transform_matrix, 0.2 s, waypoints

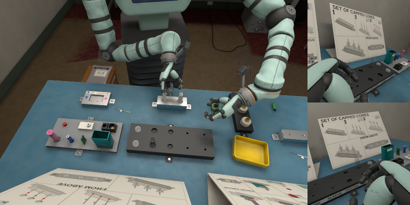R 412 35 106, 67 44 -60, 55 -84 0, 18, tips 13 17 91, 14 61 92, 5 36 62. L 497 120 107, -42 -71 -56, -86 50 0, 16, tips 14 -19 90, 14 -59 92, 5 -36 62. Camera 818 -95 618, -59 7 -81, 12 99 -1
right matrix: 0.498 0.547 0.673 0.412 0.326 -0.837 0.439 0.035 0.803 0.000 -0.595 0.106; gripper: 0.018; thumb: 0.013 0.017 0.091; index: 0.014 0.061 0.092; middle: 0.005 0.036 0.062
left matrix: -0.280 -0.863 -0.420 0.497 -0.487 0.505 -0.713 0.120 0.828 0.005 -0.561 0.107; gripper: 0.016; thumb: 0.014 -0.019 0.090; index: 0.014 -0.059 0.092; middle: 0.005 -0.036 0.062

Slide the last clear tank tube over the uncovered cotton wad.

right matrix: 0.485 0.562 0.671 0.442 0.330 -0.827 0.454 0.000 0.810 0.001 -0.586 0.111; gripper: 0.019
left matrix: -0.280 -0.863 -0.420 0.497 -0.487 0.504 -0.713 0.120 0.827 0.005 -0.562 0.107
